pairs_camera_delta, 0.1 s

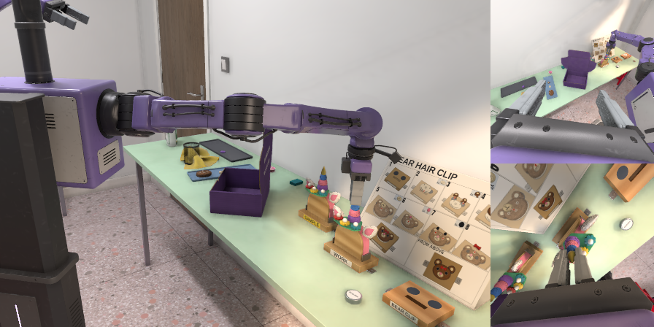R 302 97 1096, -1 94 34, -14 34 -93, 14. L -554 -472 1329, 88 44 18, -6 47 -88, 94. Base. Camera 647, 0 -94 -34

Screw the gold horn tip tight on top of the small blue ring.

R: position x=+1 y=+1 z=+0 rotation rx=-0.2 ry=+34.3 rz=+12.4 grip=-5 | L: position x=+1 y=+0 z=+0 | base forward=+0 left=+0 turn_left=+0.0
